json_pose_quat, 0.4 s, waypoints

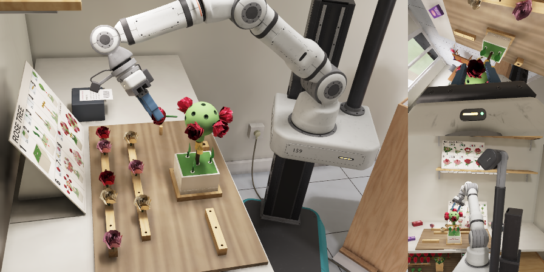R 419 -456 266, 16 63 -76, -77 -41 -50, 43. Base. Camera 1344 -228 870, -82 -9 -57, -16 98 8
{"arm": {"position": [0.419, -0.456, 0.266], "rotation": [0.337, -0.835, 0.427, 0.077], "gripper": 0.043}, "base": [0.000, 0.000, 0.000]}

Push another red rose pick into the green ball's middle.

{"arm": {"position": [0.416, -0.435, 0.266], "rotation": [0.337, -0.837, 0.424, 0.079], "gripper": 0.042}}
